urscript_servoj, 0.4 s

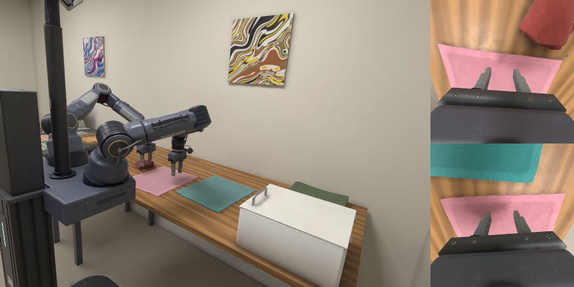R joints 20 68 46 90 -74 66 -37, 509 -102 77, -1 0 -100, -100 -8 1, 50. L joints 17 60 35 96 -67 56 -31, 491 130 76, 0 0 -100, 100 8 0, 49. Torso joints 592. Base. Camera -431 -942 550, 82 52 -23, 55 -83 8
servoj([0.3455, 1.1855, 0.8048, 1.5708, -1.2955, 1.1574, -0.6502]) # right
rq_move(139) # right
servoj([0.3028, 1.0390, 0.6077, 1.6740, -1.1608, 0.9785, -0.5371]) # left
rq_move(141) # left
set_torso([0.592])
set_base([0.000, 0.000, 0.0000])

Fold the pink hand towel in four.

servoj([0.3556, 1.2515, 0.7515, 1.5664, -1.3621, 1.0883, -0.6165]) # right
servoj([0.3024, 1.1240, 0.5648, 1.6512, -1.2319, 0.9250, -0.5047]) # left
set_base([0.000, 0.000, 0.0001])
